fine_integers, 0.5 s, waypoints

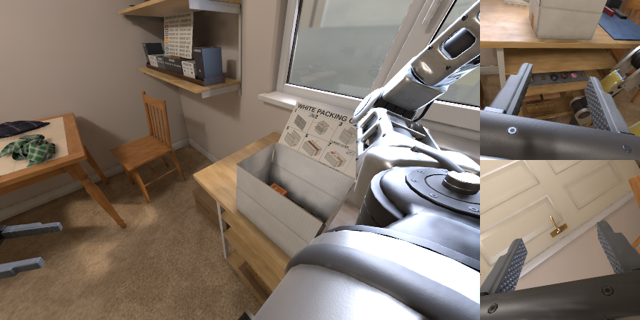R -128 -333 522, -80 34 -50, 38 -36 -85, 79. L 456 126 199, -34 -90 -26, -93 36 0, 60. Base. Head -42 38. Camera 104 -58 511, 59 -53 -62, -67 -74 0
-12766,-33306,52172,-19339,-10442,7945,7921,45635,12601,19946,10907,-15824,8323,6013,0,0,0,-7305,6635

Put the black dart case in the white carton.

-20321,-42210,42972,-19035,-14876,6429,7921,45638,12599,19945,10909,-15826,8323,6013,-2,1,1,-7305,6635
